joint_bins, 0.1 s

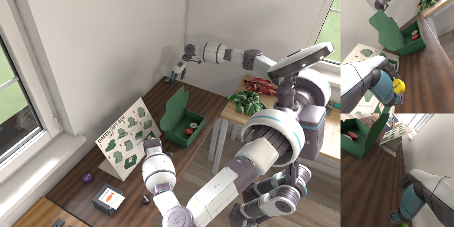R joints 91 38 -79 50 114 -62 -82, 900 -328 121, 17 -5 -98, 20 98 -1, 70, tips 21 13 153, 30 103 154, 6 103 154. L joints 47 73 -46 118 71 -45 -19, 586 322 106, 15 10 -98, -57 82 0, 44, tips 21 -24 153, 30 -88 155, 6 -89 154. Torso joints 516. Base. Camera -73 1025 1361, 44 -57 -69, -79 -62 1

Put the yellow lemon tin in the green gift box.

128 128 128 128 128 128 128 152 128 128 128 128 128 128 128 128 128 129 120 128 134 112 119 146 62 128 128 128 128 128 128 128 128 128 128 128 128 128
